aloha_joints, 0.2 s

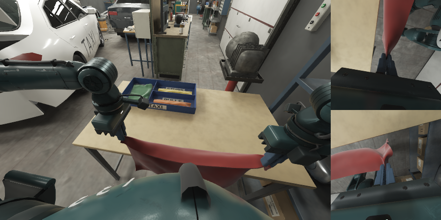R joints 87 71 -82 138 -82 96 68, 292 -247 289, -7 0 -100, -1 -100 0, 4. L joints 101 58 -95 136 100 -90 -12, 299 191 294, -6 0 -100, -100 1 6, 4. Torso joints 498. Base. Head 10 45. Camera 109 14 629, 70 12 -71, 17 -98 0
[1.760, 1.005, -1.660, 2.376, 1.748, -1.563, -0.212, 0.04, 1.525, 1.237, -1.423, 2.404, -1.439, 1.674, 1.182, 0.04, 0.498, 0.000, 0.000, 0.000, 0.174, 0.785]

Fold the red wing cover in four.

[1.703, 0.988, -1.724, 2.377, 1.647, -1.503, -0.199, 0.02, 1.454, 1.258, -1.475, 2.405, -1.546, 1.610, 1.154, 0.02, 0.500, 0.000, 0.000, 0.000, 0.174, 0.785]
